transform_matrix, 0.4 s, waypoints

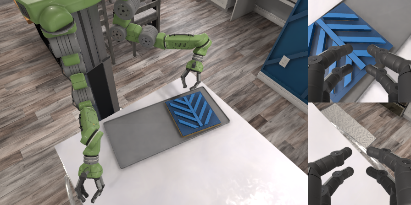R 533 -546 118, 43 -61 -67, -82 -57 0, 22, tips 18 -19 147, 18 19 147, -18 18 146, -18 -18 147. L 515 199 140, 19 -64 -74, -96 -28 -1, 21, tips 18 19 146, 18 -19 147, -18 -18 147, -18 18 147. Base. Camera 893 -578 1108, -38 47 -80, 77 63 1
right matrix: 0.385 -0.819 0.426 0.533 -0.547 -0.574 -0.609 -0.546 0.743 0.001 -0.669 0.118; gripper: 0.022; thumb: 0.018 -0.019 0.147; index: 0.018 0.019 0.147; middle: -0.018 0.018 0.146; ring: -0.018 -0.018 0.147
left matrix: 0.200 -0.961 0.189 0.515 -0.714 -0.275 -0.644 0.199 0.671 -0.006 -0.742 0.140; gripper: 0.021; thumb: 0.018 0.019 0.146; index: 0.018 -0.019 0.147; middle: -0.018 -0.018 0.147; ring: -0.018 0.018 0.147
base: 0.000 0.000 0.000

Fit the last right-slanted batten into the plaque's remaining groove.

right matrix: 0.385 -0.819 0.426 0.534 -0.547 -0.574 -0.609 -0.547 0.743 0.001 -0.670 0.117; middle: -0.018 0.019 0.146; ring: -0.018 -0.019 0.146
left matrix: 0.201 -0.963 0.179 0.490 -0.712 -0.269 -0.649 0.197 0.673 0.003 -0.739 0.148; ring: -0.018 0.019 0.146
